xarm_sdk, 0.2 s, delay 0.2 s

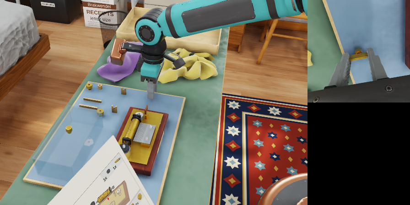R 712 -59 37, 0 0 -100, -14 99 0, 31. Camera 429 679 662, 27 -71 -65, -93 -37 2
arm.set_servo_cartesian([711.9, -58.8, 37.5, 179.8, -0.1, -171.9])
arm.set_gripper_position(239)

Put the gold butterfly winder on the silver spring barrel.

arm.set_servo_cartesian([706.3, -9.9, 92.0, 180.2, -0.1, -166.0])
arm.set_gripper_position(162)
